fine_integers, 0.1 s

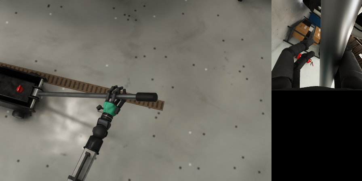R 222 967 470, 17 98 2, -58 8 81, 12, tips 18 -13 146, 18 15 147, -18 12 146, -18 -13 147. Camera 335 353 2126, -2 36 -93, 97 22 7
22159,96748,47016,-4168,18319,17725,1199,1842,-1340,14638,1842,1459,14666,-1842,1197,14628,-1842,-1302,14660

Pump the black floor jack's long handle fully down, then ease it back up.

19338,96798,50908,-4833,16437,19110,0,1842,-1331,14617,1842,838,14563,-1842,800,14528,-1842,-1295,14664
